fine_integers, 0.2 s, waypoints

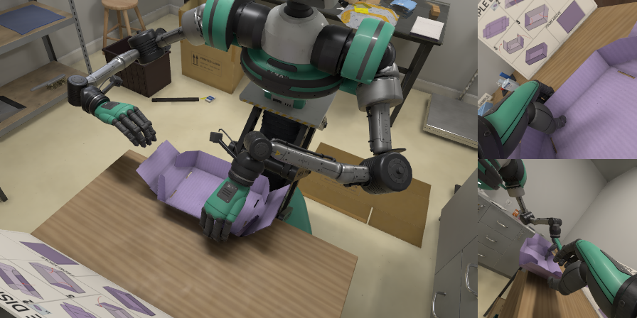R 446 -218 97, 4 68 -73, 5 73 69, 32, tips 15 23 124, 21 71 126, 4 70 125, -12 71 122, -28 73 109. L 528 45 18, 1 0 -100, -98 19 -1, 22, tips 15 -28 124, 21 -66 125, 4 -64 125, -12 -65 122, -28 -67 110. Base. Camera 922 256 688, -65 -28 -71, -47 88 8
44593,-21810,9657,985,28975,11490,3231,1530,2316,12399,2113,7080,12587,410,7013,12524,-1239,7077,12175,-2762,7306,10926,52806,4538,1808,-19968,24160,-74,2235,1495,-2774,12423,2118,-6610,12500,391,-6408,12516,-1234,-6513,12176,-2759,-6697,10959,0,0,0

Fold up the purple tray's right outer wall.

44597,-21810,9643,1089,28846,11681,3242,1509,2263,12406,2135,7125,12558,412,7052,12515,-1237,7082,12172,-2770,7319,10927,52730,4505,1784,-19998,24110,-72,1005,1504,-3435,12424,2117,-6058,12504,391,-5710,12500,-1234,-5676,12178,-2765,-5698,10959,12,-33,-4
